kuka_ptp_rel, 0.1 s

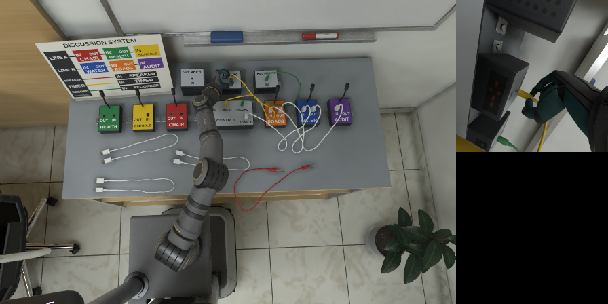R joints 34 63 37 73 -141 37 48, 705 -209 90, 32 -83 -45, 94 34 4, 1, tips 15 29 90, 16 47 91, 6 38 53. Torso joints 473. Base. Camera 117 -148 1280, 23 -3 -97, -4 -100 2

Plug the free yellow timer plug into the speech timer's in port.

PTP_REL {A1 -0.03, A2 0.32, A3 -0.08, A4 -0.14, A5 -0.36, A6 0.03, A7 0.27}
GRIP(0.0)
